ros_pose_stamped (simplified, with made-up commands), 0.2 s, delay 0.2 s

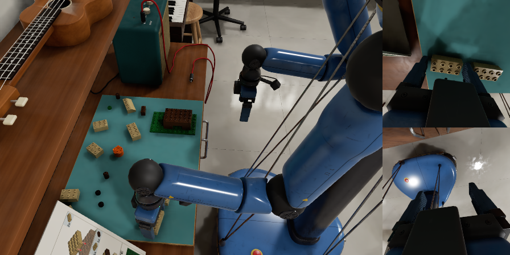R 191 -216 741, 0 0 -100, 0 -100 0, 94. L 449 228 732, 0 0 -100, -18 -98 0, 76. Base. Camera 331 558 1510, 4 -65 -76, -100 -8 1
right_pose: {position: {x: 0.1911, y: -0.2158, z: 0.7407}, orientation: {x: 1.000, y: 0.000, z: 0.000, w: 0.000}}
right_gripper: {position: 0.0940}
left_pose: {position: {x: 0.4489, y: 0.2276, z: 0.7315}, orientation: {x: 0.996, y: -0.091, z: 0.000, w: 0.000}}
left_gripper: {position: 0.0764}
base: {forward: 0.0000, left: 0.0000, turn_left: 0.000}

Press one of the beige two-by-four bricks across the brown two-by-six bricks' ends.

right_pose: {position: {x: 0.1911, y: -0.2159, z: 0.7406}, orientation: {x: 1.000, y: 0.000, z: 0.000, w: 0.000}}
left_pose: {position: {x: 0.4490, y: 0.2276, z: 0.7288}, orientation: {x: 0.996, y: -0.091, z: 0.000, w: 0.000}}
left_gripper: {position: 0.0514}
base: {forward: -0.0001, left: -0.0001, turn_left: 0.000}
